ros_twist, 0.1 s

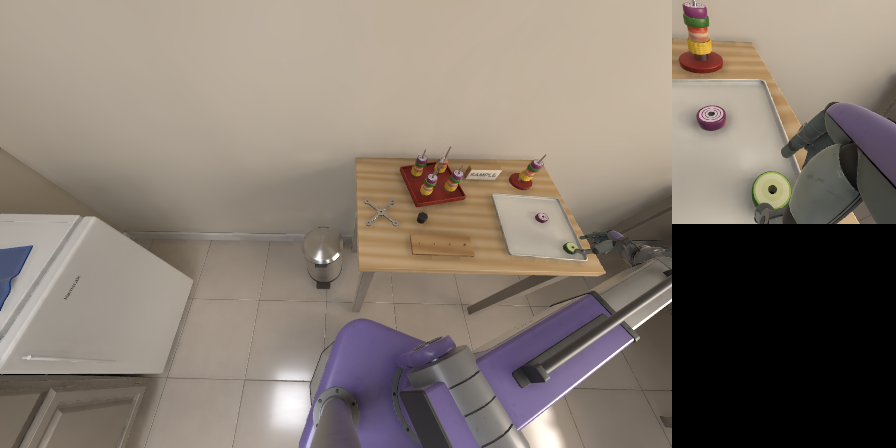R 686 -461 52, 15 41 -90, 94 -34 0, 29, tips 15 14 122, 15 81 123, 6 36 87, -9 32 78, -18 33 70. Base. Camera 20 194 811, 49 19 -85, 36 -93 0

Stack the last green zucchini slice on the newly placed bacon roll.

twist: {linear: {x: -0.003, y: -0.006, z: -0.090}, angular: {x: 0.00, y: 0.00, z: 0.00}}
gripper: {position: 0.029}
thumb: {thumb_x: 0.000, thumb_y: 0.000, thumb_z: 0.000}
index: {index_x: 0.000, index_y: 0.000, index_z: 0.000}
middle: {middle_x: 0.000, middle_y: 0.000, middle_z: 0.000}
ring: {ring_x: 0.000, ring_y: 0.000, ring_z: 0.000}
little: {little_x: 0.000, little_y: 0.000, little_z: 0.000}
cmd_vel: {linear: {x: 0.000, y: 0.000}, angular: {z: 0.00}}
